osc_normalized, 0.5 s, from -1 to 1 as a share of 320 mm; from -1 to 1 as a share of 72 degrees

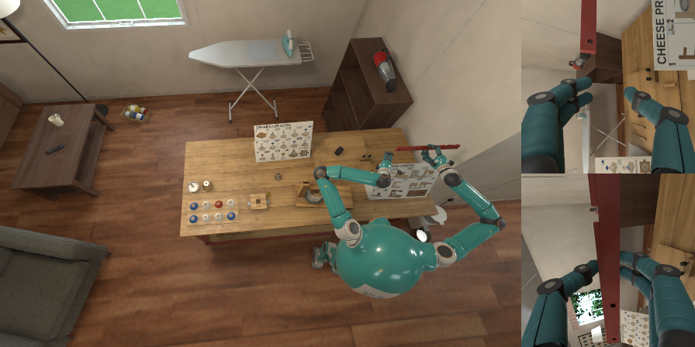R 615 -143 1270, 92 31 -25, -24 -7 -97, 21, tips 0 -18 145, 12 20 146, -12 20 146. L 484 89 1260, 87 -25 -42, -45 -10 -89, 41, tips 0 29 145, 12 -29 147, -12 -28 147. Base. Camera -293 637 2351, 41 10 -91, 26 -96 1

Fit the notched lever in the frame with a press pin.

[0.000, 0.000, 0.000, 0.000, 0.000, 0.000, 0.90, 0.000, 0.000, 0.000, 0.000, 0.000, 0.000, 0.000, 0.000, 0.000, 0.259, 0.010, -0.270, 0.479, -0.103, -0.222, 0.36, 0.000, 0.000, 0.000, 0.000, 0.000, 0.000, 0.000, 0.000, 0.000, 0.000, 0.000, 0.000]
